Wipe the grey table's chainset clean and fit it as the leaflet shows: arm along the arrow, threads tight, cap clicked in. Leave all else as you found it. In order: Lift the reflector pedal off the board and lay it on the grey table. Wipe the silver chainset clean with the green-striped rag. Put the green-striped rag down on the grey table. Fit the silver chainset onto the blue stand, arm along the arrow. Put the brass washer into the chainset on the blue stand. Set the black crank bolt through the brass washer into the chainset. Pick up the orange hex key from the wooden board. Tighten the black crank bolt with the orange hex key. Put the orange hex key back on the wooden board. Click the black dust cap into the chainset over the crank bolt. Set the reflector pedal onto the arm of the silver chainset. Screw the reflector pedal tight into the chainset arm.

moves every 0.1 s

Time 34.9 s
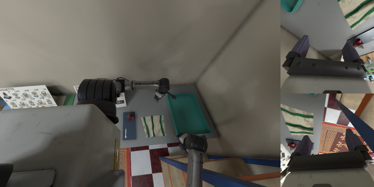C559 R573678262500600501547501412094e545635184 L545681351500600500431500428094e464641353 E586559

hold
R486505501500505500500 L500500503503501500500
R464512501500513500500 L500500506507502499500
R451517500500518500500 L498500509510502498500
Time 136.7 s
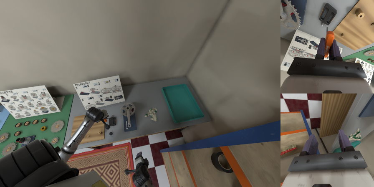C557 R507718249504588547450461577060e557660166 L435687318499597523417512446015e397653236 E535557

L550491536502477491500
L550491534498477491500
L548492534493477494500e559513544
L546493534489478496500
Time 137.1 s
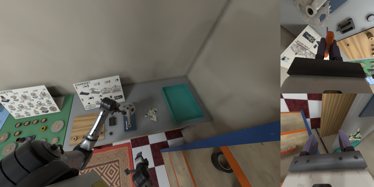C557 R507718249504588547450461577060e557660166 L456684334503598520443518420015e423662253 E535557

L539493531488481498500
L531494524488485500500
L521496516491489501500
L514497511494493501500
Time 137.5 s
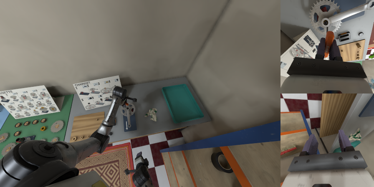C557 R507718249504588547450461577060e557660166 L470681345501600504464504407015e442660270 E535557

L508498506496496500500
L505499504498498500500
hold
hold
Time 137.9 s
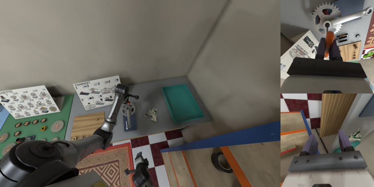C557 R507718249504588547450461577060e557660166 L473681347500600500468500405015e446659274 E535557

hold
L500508500
L501515501
L501513500
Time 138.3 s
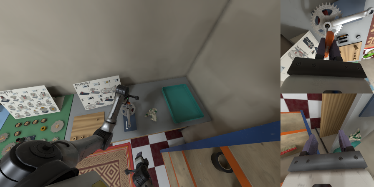C557 R507718249504588547450461577060e557660166 L473684347500600500468500405015e446659273 E535557

L500507500
L500504500
L500502500500503500500
L500501500500524500500
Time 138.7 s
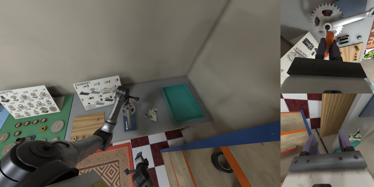C557 R507718249504588547450461577060e557660166 L473686347500600500466500406015e446659272 E535557

L499501500500546500500e467497513
L499501499500556500500
L500501498500557500500
L502501498500557501500
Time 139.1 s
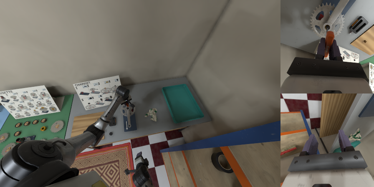C557 R507718249504588547450461577060e557660166 L473686347501600500415501447015e431657278 E535557

L502501499500558501500
L502501500499558500500
L501501502499557500500
L499500502500557500500
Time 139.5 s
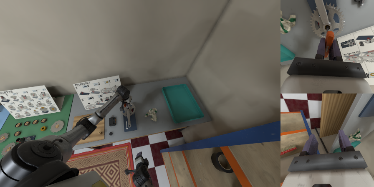C557 R507718249504588547450461577060e557660166 L474687347500600500409500542015e418651288 E535557

L498500502501557500500
L497500500501558500500
L497499499501558500500
L499499499501557501500
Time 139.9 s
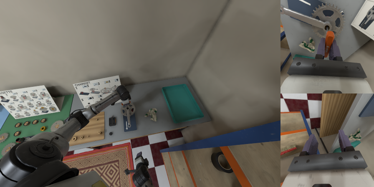C557 R507718249504588547450461577060e557660166 L473687347502600500475501597015e408642296 E535557

L500499499501557502500
L501499500500558501500
L501499501500558501500
L501499501500557501500
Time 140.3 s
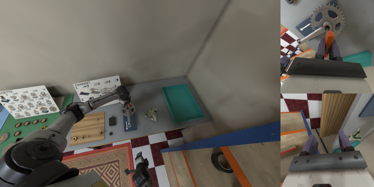C557 R507718249504588547450461577060e557660166 L473687347501600500559500581015e404634304 E535557

L500499501501557500500e496486512
L500499501501558500500
L500499501501554500500
L500499501500533500500
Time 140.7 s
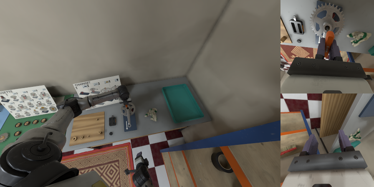C557 R507718249504588547450461577060e557660166 L473687347500600500600500509015e402627309 E535557

L500499501501511500500
hold
hold
L500495500
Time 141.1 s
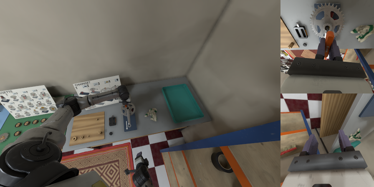C557 R507718249504588547450461577060e557660166 L473687347500600500600500499015e402627310 E535557

L500491500500496500500
L500493500500476500500
L500498500500455500500
L500501499500446500500
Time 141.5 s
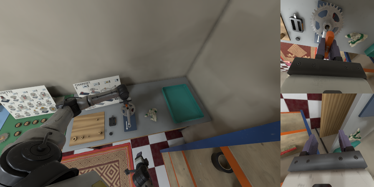C557 R507718249504588547450461577060e557660166 L473685347500600500594500534015e402628308 E535557

L500501500500444500500e506518486
L500500500500444500500
L501500499500444500500
L501500500500444500500
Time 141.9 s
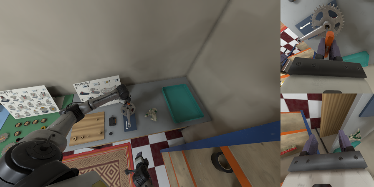C557 R507718249504588547450461577060e557660166 L473685347500600500536500593015e404636302 E535557

L500500500500444500500
L500501500500444500500
L500501500500444500500e516520481
L500500500500444500500
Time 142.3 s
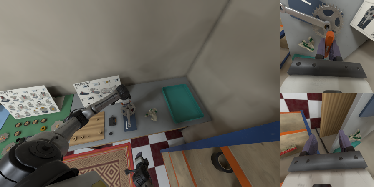C557 R507718249504588547450461577060e557660166 L473685347500600500453500588015e410644295 E535557

L501500500500444500500
L501500500500444500500
L500500500500444500500
L500500500500444500500
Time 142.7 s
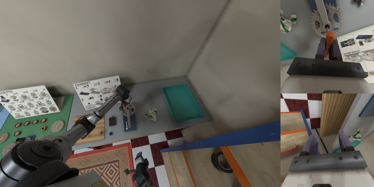C557 R507718249504588547450461577060e557660166 L473685347501600500402500522015e419652287 E535557

L500500500500444500500
L500500500500444500500
L500500500500444500500
L501500501500444500500
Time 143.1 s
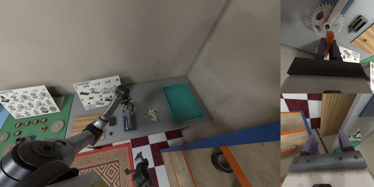C557 R507718249504588547450461577060e557660166 L473685347501600500420501440015e433657278 E535557

L501501501500448500500
L500504500500468501500
L500507500500489501500
hold
